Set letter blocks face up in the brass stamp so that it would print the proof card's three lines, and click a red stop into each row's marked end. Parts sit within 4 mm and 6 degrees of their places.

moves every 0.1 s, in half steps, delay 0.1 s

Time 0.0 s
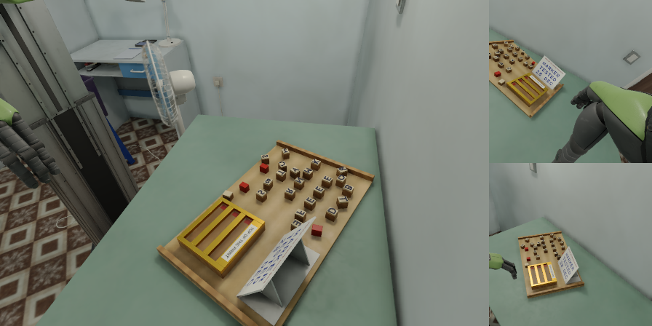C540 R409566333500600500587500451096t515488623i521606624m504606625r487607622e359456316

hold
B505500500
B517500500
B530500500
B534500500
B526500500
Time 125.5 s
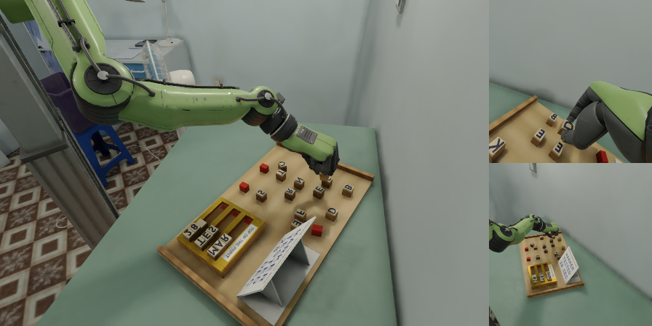C540 R534616369527596503586477455005t515532624i516559626m507544563r490542556e435549353

R450502478500480500500
R453504479501480502500
R455504478502480503500
R455502478501480506500
R455502478501478509500
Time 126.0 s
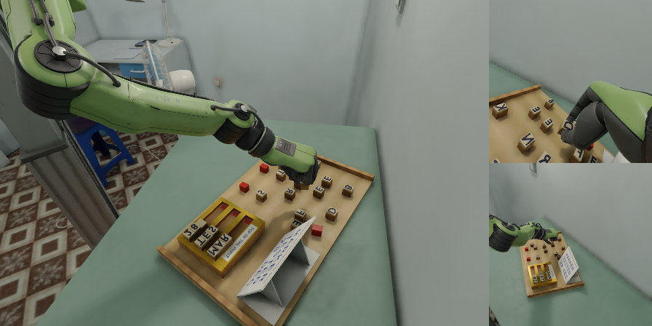C540 R522616362523597508594480472005t515532624i516559626m507544563r490542556e430536340

R450504478503472512500
R446508478502468515500
R447516480501468513500
R451522482500472512500
R461522485500478507500
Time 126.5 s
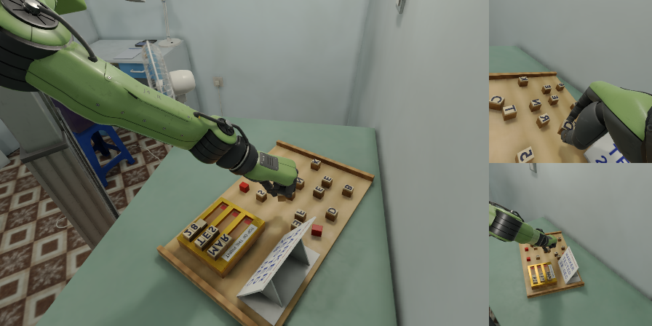C540 R508620357509599514600491499005t515532624i516559626m507544563r490542556e430523334

R472518491499484503500
R483520494500494500500
R492524498501500495500
R497526499
R498524501500500496500
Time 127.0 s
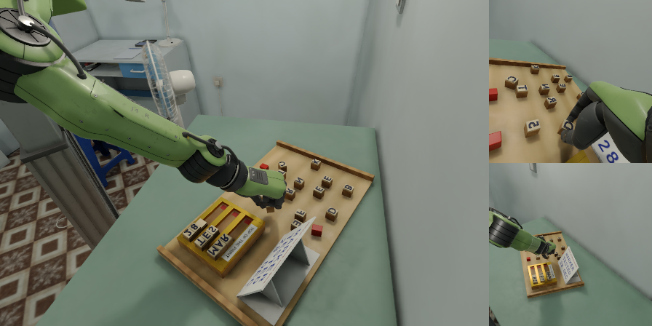C540 R504626355509598515599490505005t515532624i516559626m507544563r490542556e425530335

R499520503500500496500
R499516503t502512497i502487496m500501499r500501500
R501510502499500498500t501504499i501496499m500500499
R500508500499500498500t500499500i500501500m500499500r500499500
Rt500498500i500502500m500499501r500499500
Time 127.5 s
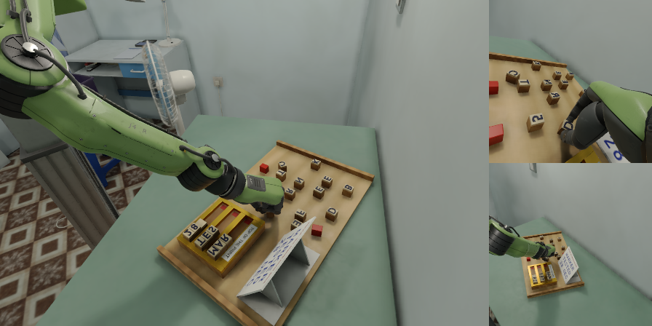C540 R504630356512598514599487505007t516530624i516560626m507544563r490543556e423535338

Rt500497500i500503500
Rt500496500i499504500
Rt500495500i499507499m500501504r500499504
Rt500498500m500500504r500499505
Rm499499508r500500507
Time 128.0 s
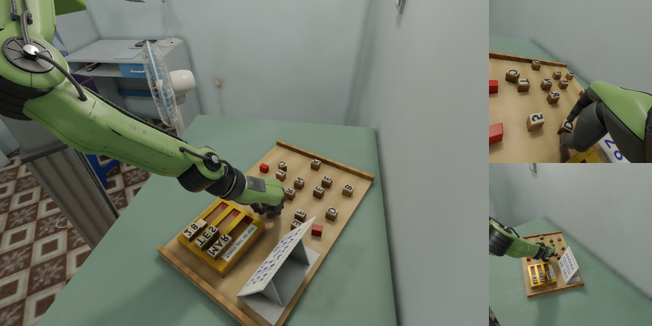C540 R504630356513598514599487505015t515525624i515567625m507544566r490541559e423536338

Ri500501500m499499506r500499506
R500492500501500502500m499500505r500499505
R500484500500500504500t500498500i500501500m500500502
R502476499499502505500m500500502
R502474499500504507500m500500502
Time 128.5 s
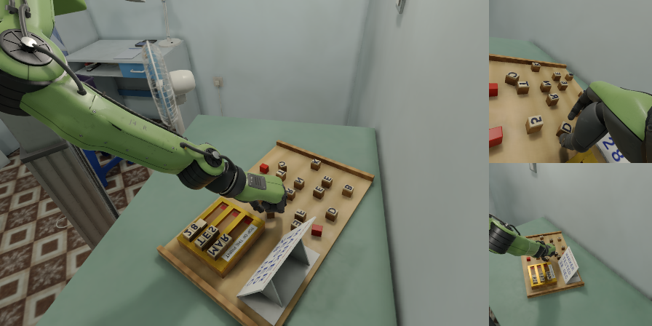C540 R504627355510598514599489505017t515525624i515569625m506543573r490540566e425531336

R504482502499514505500
R504492502496526505500
R501496502495536503500
R499496503494544501500
R498498501493554500500
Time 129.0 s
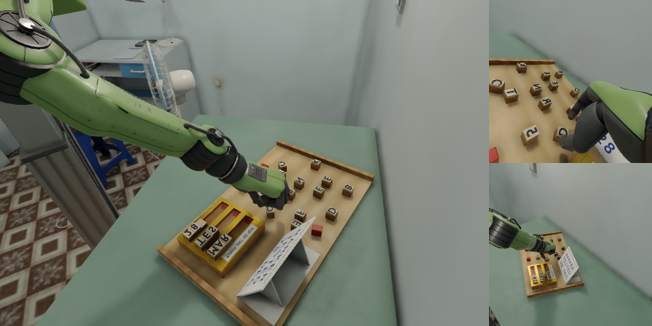C540 R505625356510599508597492479018t515524624i515570625m506543574r490540566e426529335

R498500501492560498500
R496500500492562498500
R496498500492564498500
R497498502491564501500
R497498502492564502500
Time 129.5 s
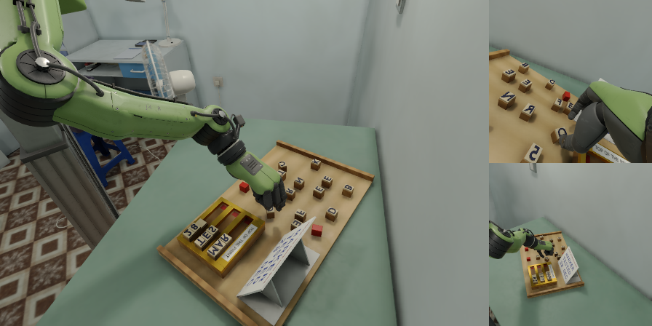C540 R504625355513599494569487429018t515524624i515570625m506543574r490540566e423544344

R496496500493564504500
R494494501494564506500
R493492504494560506500
R493490504494552506500
R493490504494542506500
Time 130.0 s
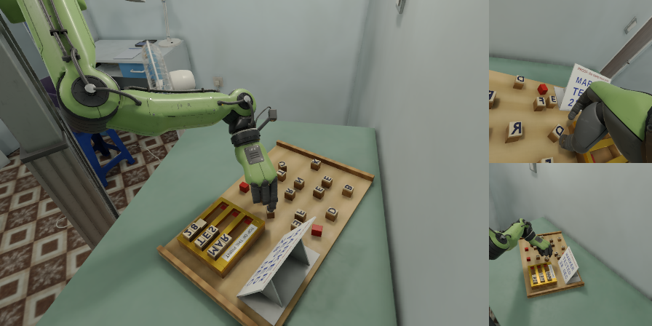C540 R502623356502599485520485403018t515524624i515570625m506543574r490540566e431557359

R495492503496530505500
R496496500498516504500
R497498499
hold
hold
R508512498502500499500
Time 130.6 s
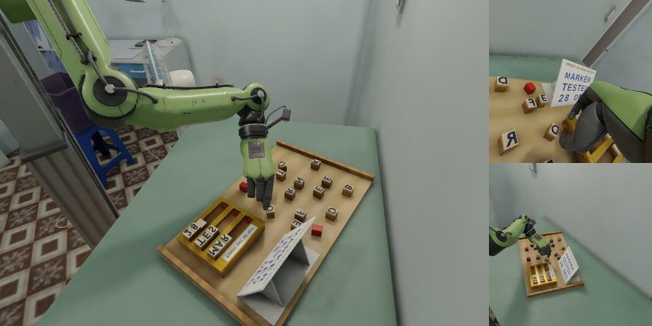C540 R501622356497599483506483402018t515524624i515570625m506543574r490540566e434558363

R517524497504498500500
R515528498505498501500
R509526499504500500500
R504522500504500500500
R500516500t500504500i500497500
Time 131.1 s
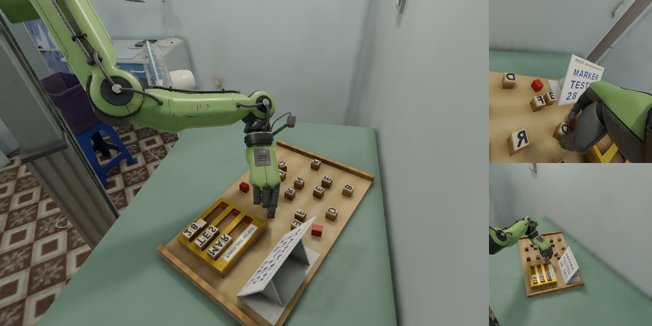C540 R504628356497599487507488401018t515524624i515570625m506543574r490540566e436560367

R500510500502500499500i500491500
R500508500t500504500
Rt500504500i500496500
Ri500497500
Ri501496499
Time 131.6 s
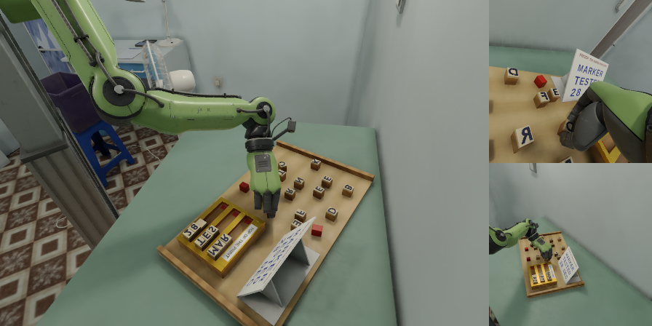C540 R504631356497599489507489401010t515528624i515563625m506543574r490540566e436560368

Rt501508498i502489497m500500497r500501498
Rt501514495i503484494r500500497
Rt501516495i502484494m500500497
R500496500t501517495i502484495m500500497r500500497
R500480500497500499500m500500497r500500497
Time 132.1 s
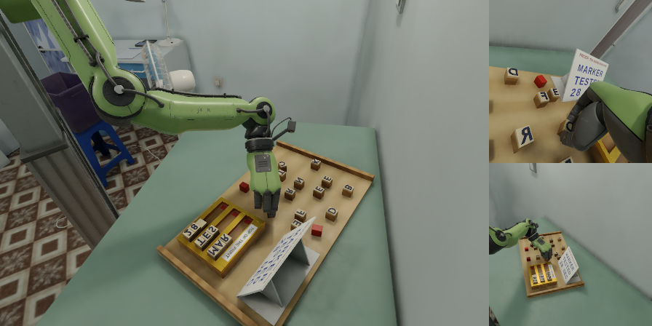C540 R504630356497599489507489401008t515529624i516560625m506543571r490540563e436560367

R498462501493498500500m500500497
R487448498490488499500m500500497r500500497
R473442497489474497500
R454438496488458495500t502517495m500500497r500501497
R441442497488448495500
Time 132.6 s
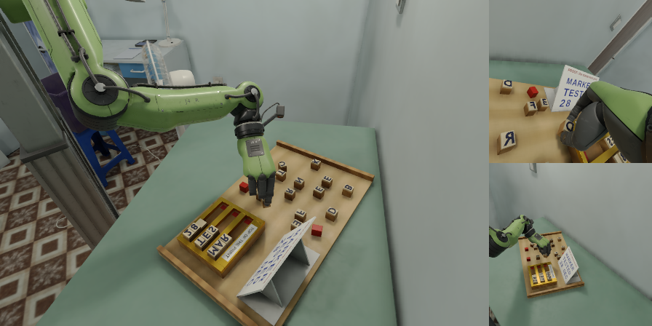C540 R499616355503598480525480405008t515529624i516561625m506544567r490541558e428553354

R437462499494450497500m500500497r500501498
R439482498498456501500
R442496496500464504500
R446502494504468507500m500501499r500501499
R448512491506470510500
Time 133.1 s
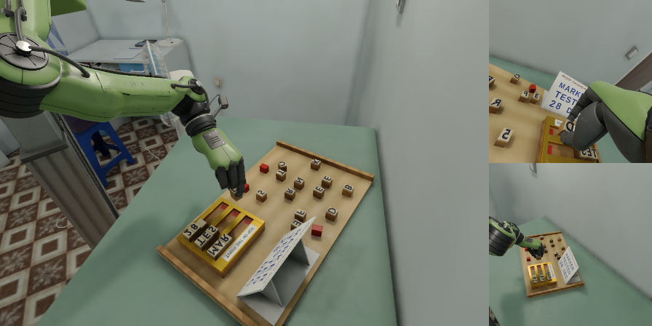C540 R483611353510598481560479423008t515529624i516561625m506544564r490542556e422529334

R449520488508474514500
R454526488509478516500
R458528487509482516500
R465524488508486514500
R473518490506490510500
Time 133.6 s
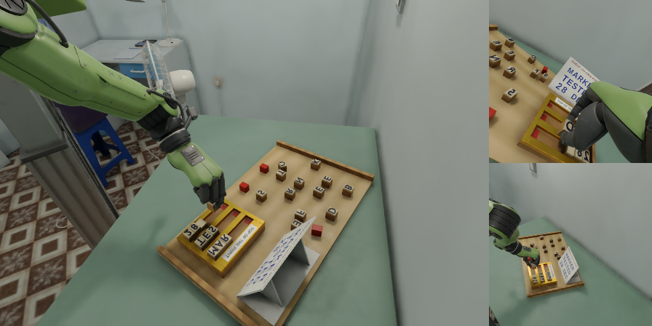C540 R471617350500599490576493436008t515529624i516561625m506544563r490542556e427514330

R484510496504494507500
hold
hold
hold
R499508498504500500500
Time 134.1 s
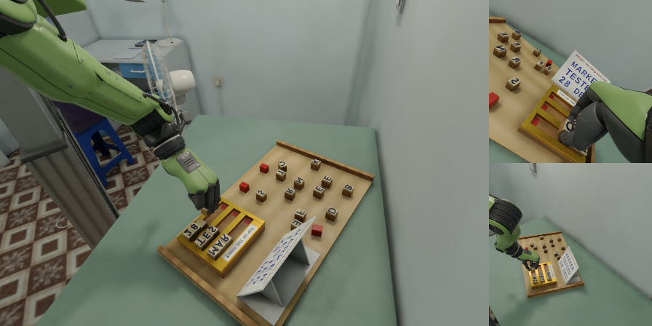C540 R469618350498600492578497438008t515529624i516561625m506544563r490542556e427513330

R500518496510500501500
R499520494511500503500
R500516496510500501500
R501512497
R500508500t503517495m500501499r500501500
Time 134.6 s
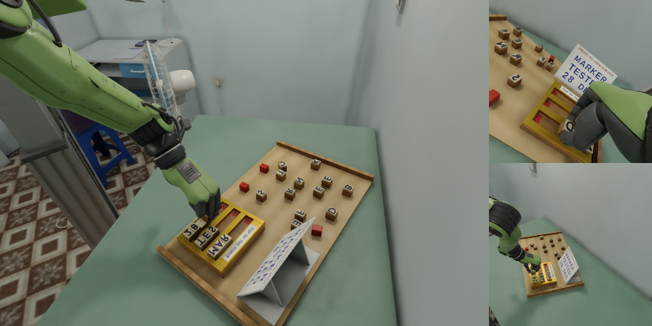C540 R469623349496600500578503438008t515529624i516561625m506544563r490542556e425514329

R502506499
R503502498
R505502497
R505502497
R501502497500500500500
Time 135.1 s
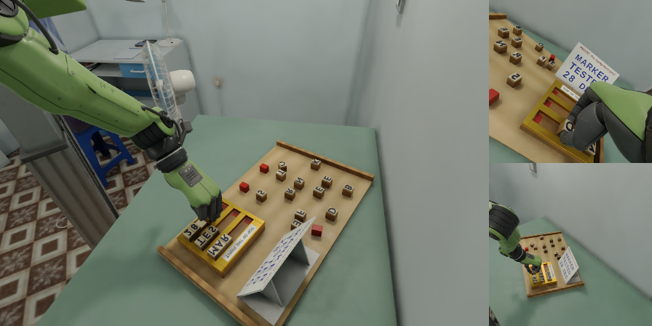C540 R469624348497600500578503438009t516529624i516560625m506545562r490543556e423516329

R498504497
R495506496
R495504496
R496500498500500500500
hold
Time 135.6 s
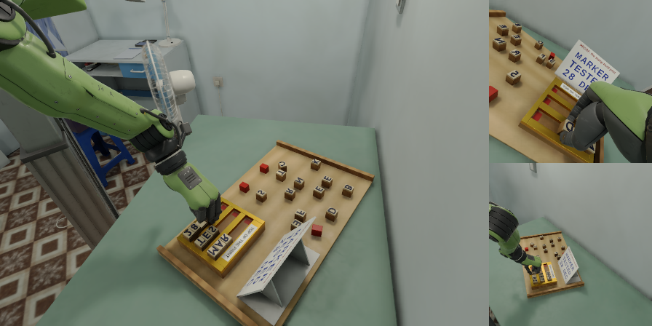C540 R468624347496600500578503438009t516529624i516560625m506545562r490543556e422516329

R500500500
hold
Rt501513496i501488496
R500502500t500504499i500496499
R500506500t500499500i500501500
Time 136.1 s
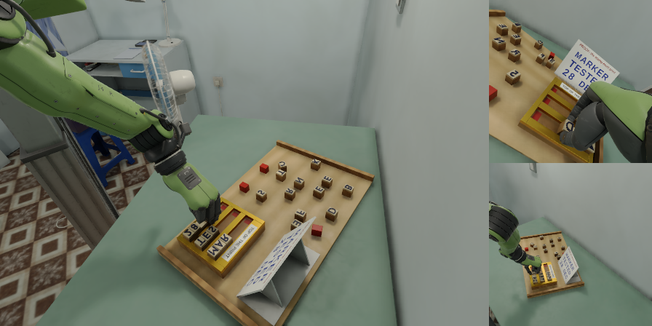C540 R468625347496600500578503438010t516528624i515560625m506545562r490543556e422517329

Rt500498500i500502500
Rt500497500i500504500
Rt500497500i500504500
hold
Rt501500500i500503500
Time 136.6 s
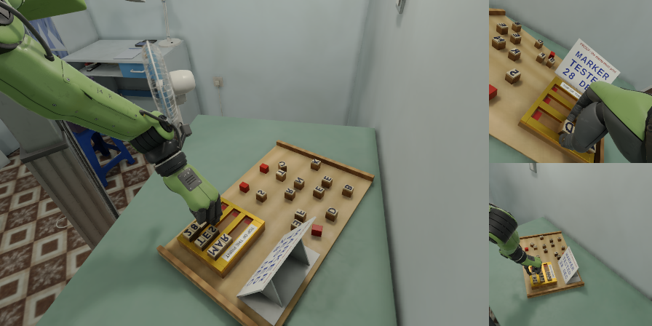C540 R468625347496600500578503438016t516524624i516564625m506545562r490543556e421517329

Ri500503500
Rt500501500
R500492500
R501482502t499499500i499505500m500499503r500499502
R504472511492500498500i499504500m500498507r500498506
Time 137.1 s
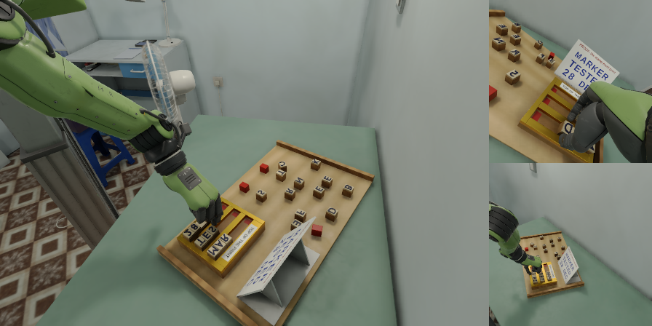C540 R469623347496600500578503438017t516525624i516568625m506545563r490543556e424514329

R510466525486500496500i499502500m500498507r500497507
R524462549493498492500m500499507r500498507
R541466571503496489500m500500505
R566482578508496486500m500500504r500500503
R585498576510498485500
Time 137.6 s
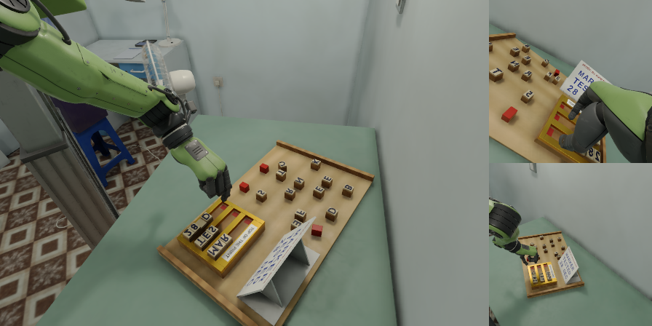C540 R478615362504600497579495439018t516524624i515570625m506543573r490540565e424521331

R597510569511500487500
R601516564510500490500m500501501
R599518556509500492500
R590518547506502494500
R571516535505502497500
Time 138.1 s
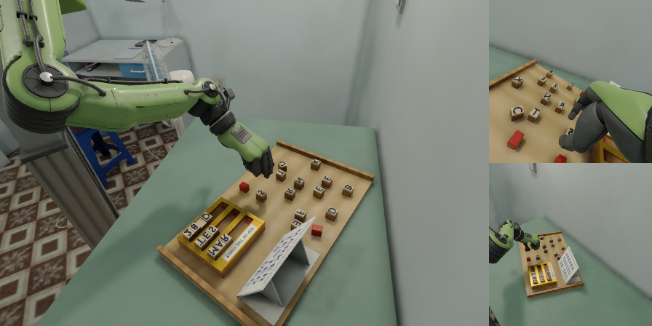C540 R503620379512599505578494438018t516524624i515570625m507544574r490540566e422550348

R552516526
R529510514502500499500
hold
hold
hold
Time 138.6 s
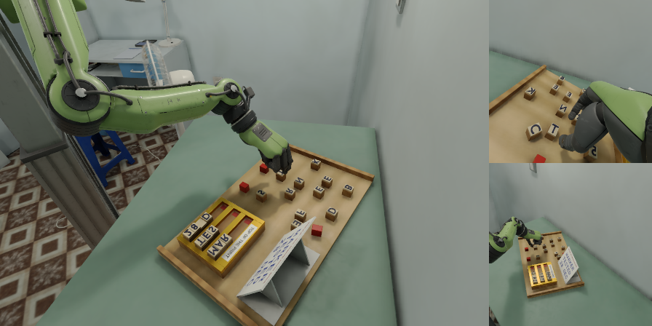C540 R510622383513599507578495438018t516524624i515570625m507544574r490540566e424556355

R508510509501500502500
R518524520502498503500
R515528519504498502500
R509524511504500502500
R502520503
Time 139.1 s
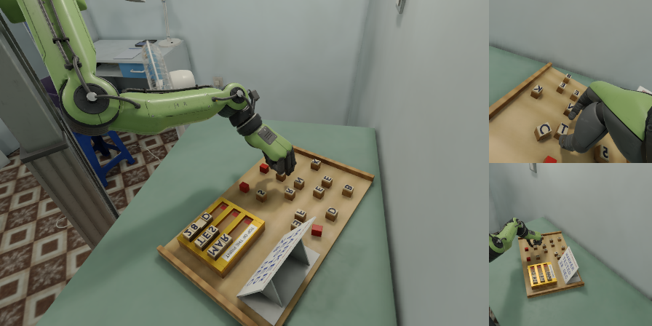C540 R513627386510599510579498438018t516524624i515570625m507544574r490540566e426560361

R500516500501500502500t499504500i500496500
R500512500t499505500
R500506500i500495500
R500502500t500504500i500495500
Rt500504500i500495500
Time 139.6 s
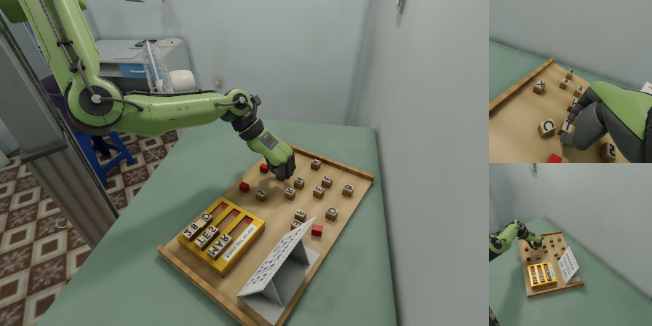C540 R513630386509599510579499438011t515529624i515565625m507544574r490540566e426561363

R500500500t500504500i500496500
Rt500502499
R500500500500500500500t501509497i502491497m500500498r500500498
Rt502515495i503485494m500500497r500500497
Rt502516495i503484494m500500497
R500490500t501516495i502484495m500500497r500500497e500490500
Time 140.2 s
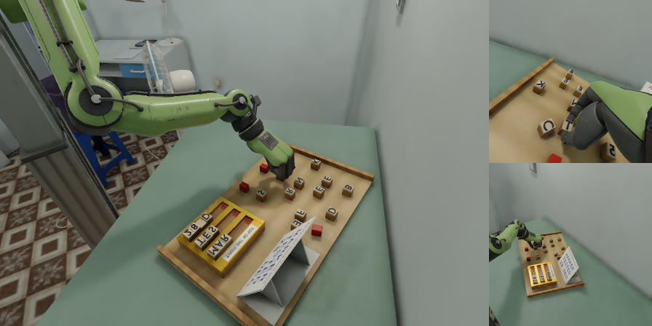C540 R513630386509599510579499438008t515530624i516562625m507544572r490540564e426561363

R500472500m500500497r500500497e500474500
R500460500m500500497e500460500
R500460500t502516495m500500497r500500497e500460500
R498470501e500470500
R500486500m500500497r500501497
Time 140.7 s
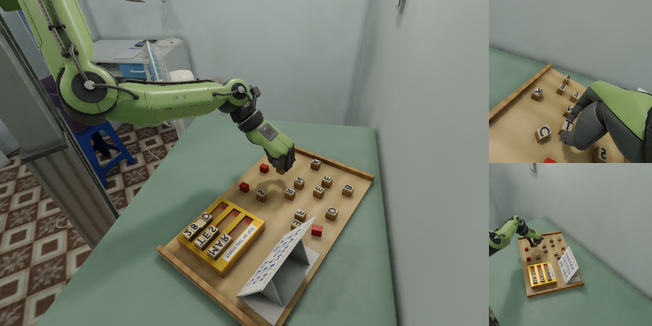C540 R513622386509599510579499438008t515531624i515562625m507544568r490540559e426552363

hold
Rm500500497r500501498
hold
hold
R491490492499500498500m500501498r500501499
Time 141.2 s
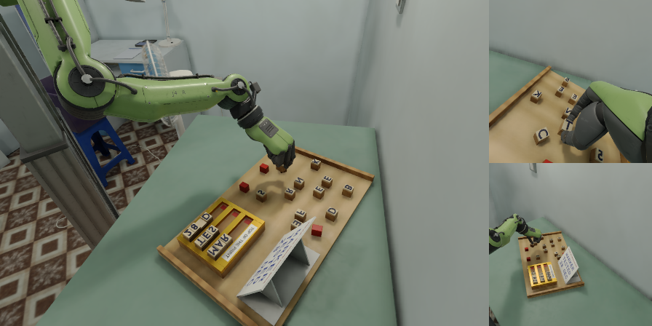C540 R513621386509599510579499438008t515531624i515562625m507544564r490542556e426552363

R478482478498500497500
R466476464497500495500
R455472454497500495500
R446474443497502495500
R442478439
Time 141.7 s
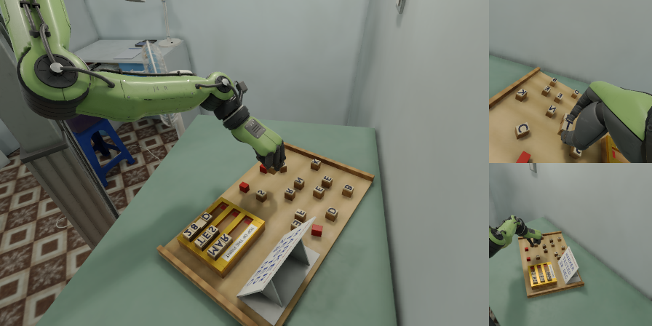C540 R504615375513599508578494438008t515531624i515562625m507545562r490543556e421540347

R443484438
R447486440499500503500
R449490444498502504500
R452494445499502505500
R453500446500502507500
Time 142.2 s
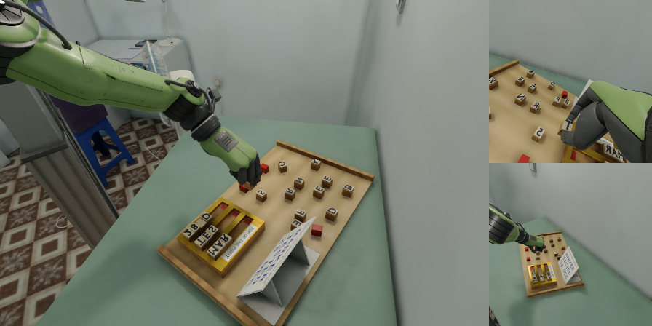C540 R490611359512599507578495437008t515531624i515562625m507545562r490543556e424516333

R451506447502500511500
R450518446507500512500
R452530445511500515500
R460528454511500512500
R471520470509500508500
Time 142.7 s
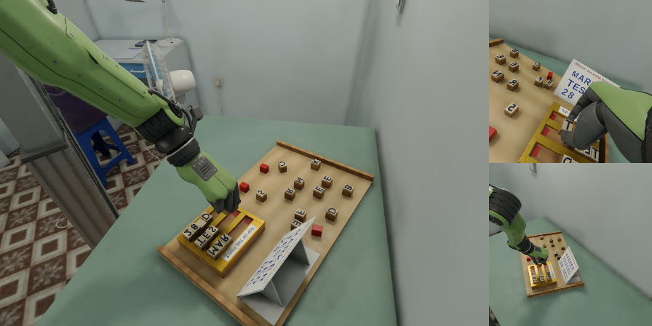C540 R478617345501599514577508437008t515531624i515562625m507545562r490543556e428504330

R485510486505498504500
hold
R500498500500500500500
hold
hold
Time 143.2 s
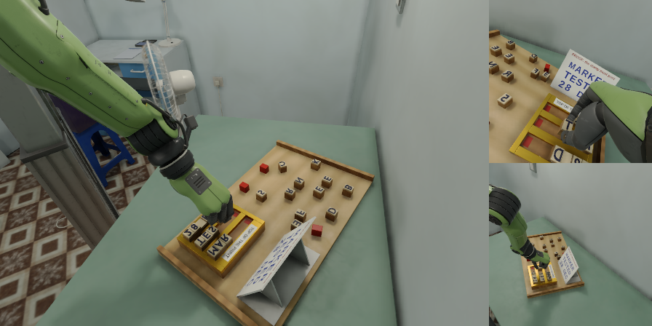C540 R476618343498599516577511438008t515531624i515562625m507545562r490543556e428504330

R497508499502500499500
R497516499503500498500
R497518499
R499518498501500497500
R500514500
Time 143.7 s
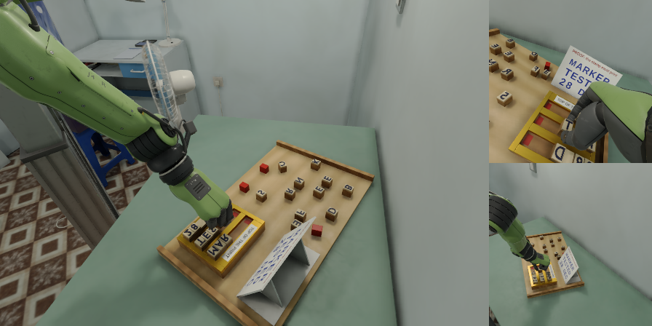C540 R476621343500598518578511438008t515531624i515562625m507545562r490543556e422510330

R500510500
R502504499
R503502498499500498500
R505502497
R504502495
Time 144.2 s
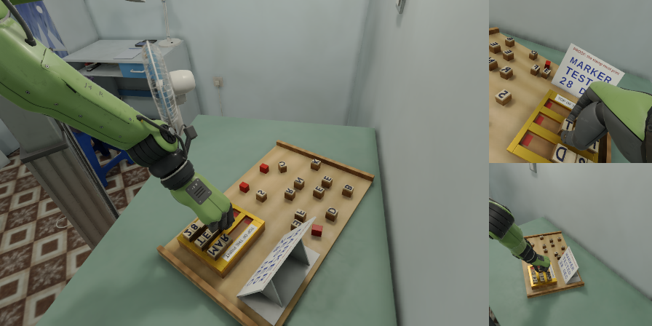C540 R476623342501598517578510438008t515531624i515562625m507545562r490543556e419513330

R500504496
R498504497
R495504496
R495504496500500500500
hold
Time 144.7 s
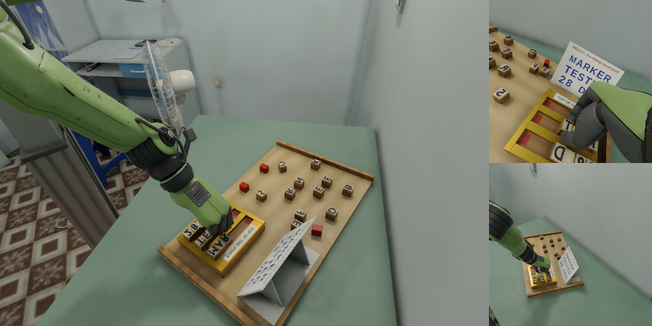C540 R475624341500598517578511438008t515530624i515562625m507545562r490543556e418513330

hold
hold
R500502500t501509498i501492498
Rt500499500i500499500
Rt500498500i500501500
Rt500497500i500503500
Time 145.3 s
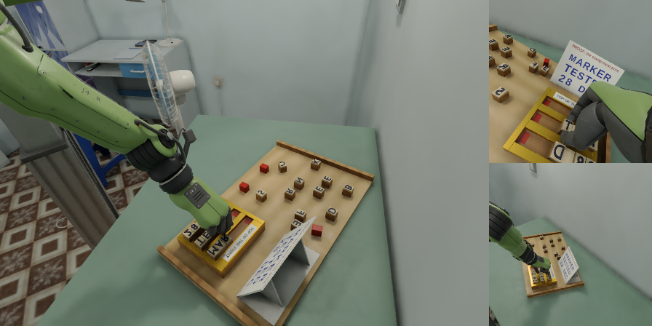C540 R475624341501598517578510438010t515529624i515563626m507545562r490543556e418514330

Rt500498500
R500500500
Ri500501500
Ri500502500m500499503r500499502
hold
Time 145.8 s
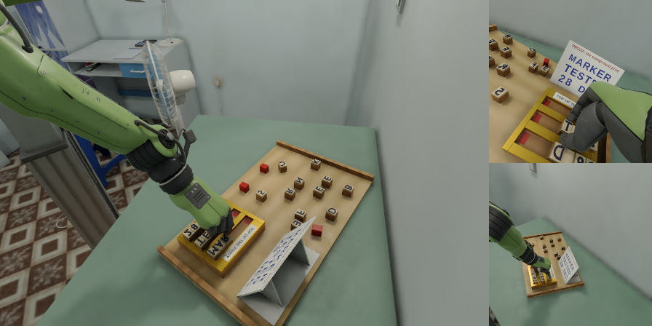C540 R475624341501598517578510438014t515526624i515565625m507545562r490543556e418514330

Rr500499502
hold
hold
R500492500
R501484502501500502500t500498500i500502500m500500501r500500502
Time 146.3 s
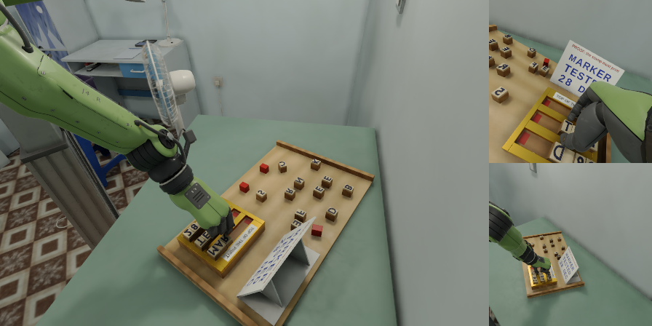C540 R475624341501598517578511438014t515526624i515567625m507544565r490541558e419513330

R504476502499500503500m500499505r500499505
R511470507496500500500t500498500i500502500m499500506r500499506
R536466526493500495500m499500506r500499505
R558464545490498487500i500501500m500500502r500500503
R569470555491498484500m500500502r500500502
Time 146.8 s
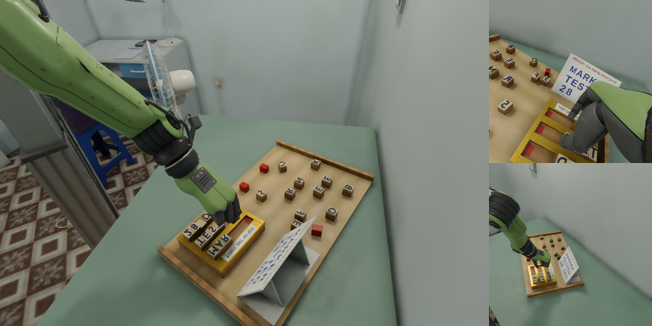C540 R483616346504599513578505438017t515524624i515570626m506543572r490540565e427507330

R570484557494500482500m500500502
R566498554498502485500
R565504553500500488500m500500502
R567508556499500491500
R570510557500502493500
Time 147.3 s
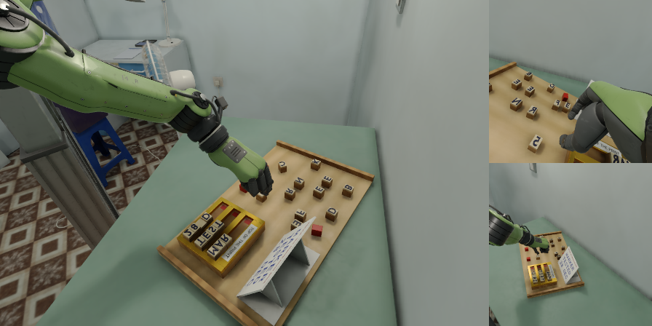C540 R501615361516598510578493438018t515524624i515570626m506543574r490540566e422528338

R573510559501502495500
R576510560
R580510562502500499500
R581510564503502501500
R578510563505502504500
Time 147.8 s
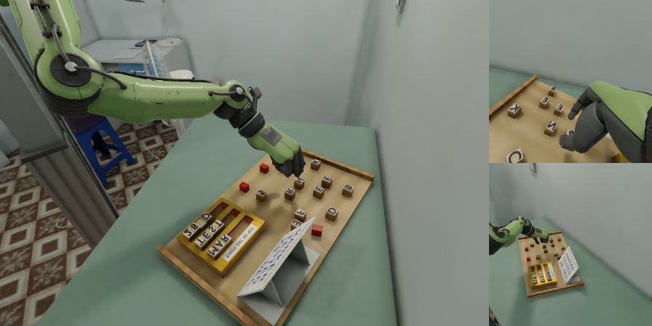C540 R521619379518598512577493436018t515524624i515570626m506543574r490540566e429549360

R573512559503500505500
R560512548503500505500
R543510535505500504500
R523506519
hold
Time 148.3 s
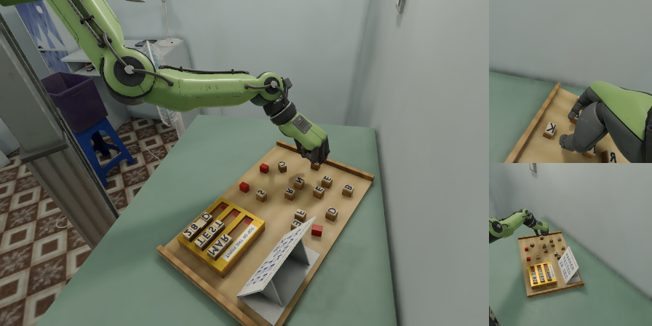C540 R535622391514598515577499436018t515524624i515570626m506543574r490540566e441554378

hold
hold
hold
hold
R511512512502500503500
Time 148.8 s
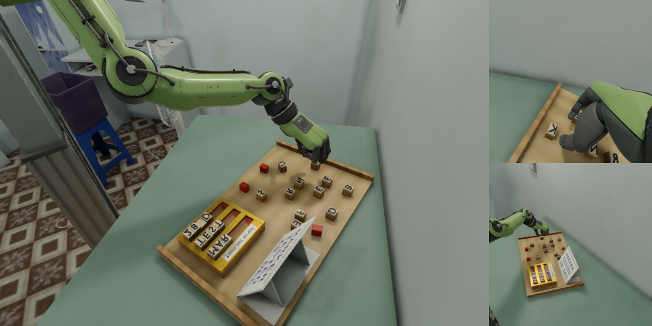C540 R535622391514598515577499436018t515524624i515570626m506543574r490540566e441554378

R519524521505498504500
R519528521
R509526511504500502500
R502520503
R500514500t500504500i500495500
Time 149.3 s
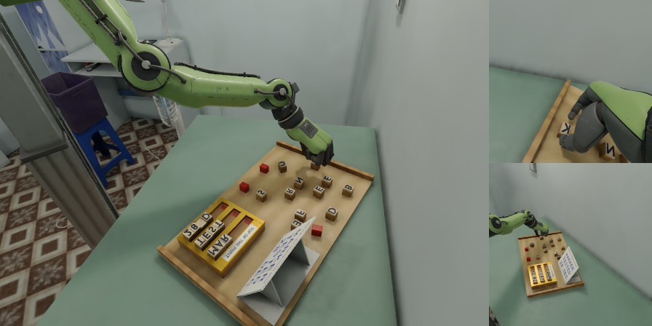C540 R538629395511598518577503436018t515524624i515570626m506543574r490540566e446554386

R500510500500498500500
R500508500t500504500i500494500
R500504500500500500500t500504500i500494500
Rt500504500
Ri500498500
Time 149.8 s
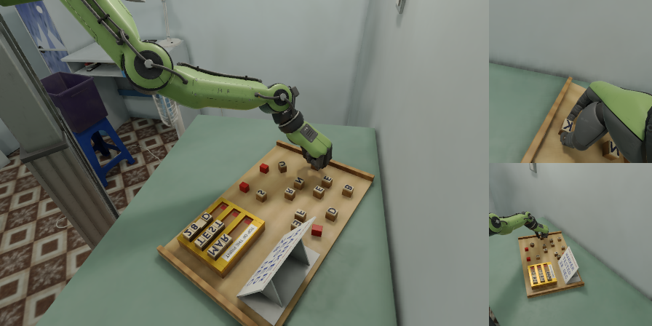C540 R538630395511598518578503437009t515529625i515564626m506543574r490540566e446554387

Rt501505499i501493498m500500499
Rt501511497i502487496m500500497r500500497
Rt501516494i503482493
R500496500m500500497r500500497
R498482501t501517495i503482494m500500497r500500497
R496464498496502498500i502483495m500500497
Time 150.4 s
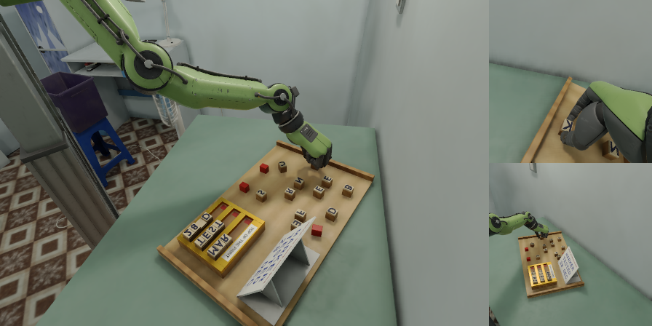C540 R538630395511598518577503437008t515529624i516561625m506543571r490540563e446554386

R486450483496502493500t502518495m500500497r500500497
R472444468494500490500
R451450447493500488500i503483494m500500497r500501497
R435460431495500487500
R430474430498500489500
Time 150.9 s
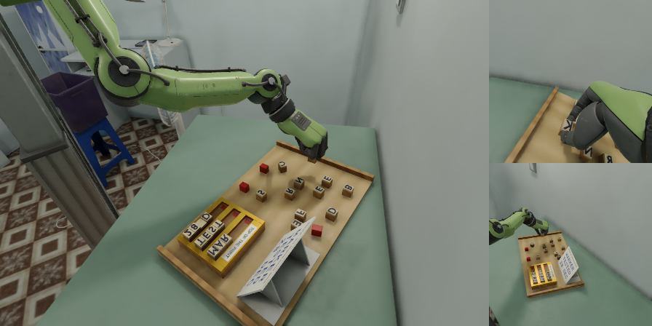C540 R531617385519597513577494436008t515530624i515561626m507544567r490541558e434550364

R433482432499498494500t502517495m500500497r500501498
R438486437500498496500
R442488439
R444490440501498502500m500501499r500501499
R448490442
